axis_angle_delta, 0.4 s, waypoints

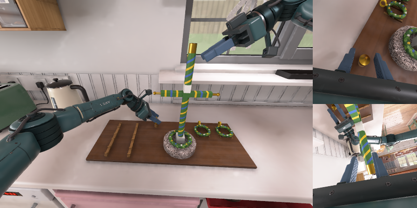R 503 -150 399, 5 81 -59, -99 11 7, 34. L 633 -4 63, 14 -70 -70, -98 -21 0, 44. Base. Head 0 31. Camera 120 0 461, 86 0 -51, 0 -100 0

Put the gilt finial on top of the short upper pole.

right position: 1.1 -6.8 -5.4; rotation: 0.07 0.75 -0.65 36.7; gripper: 3.4
left position: 0.0 -0.4 -0.5; rotation: 0.54 -0.37 0.76 0.1
base: 0.0 0.0 0.0
head: 0.1 -0.1
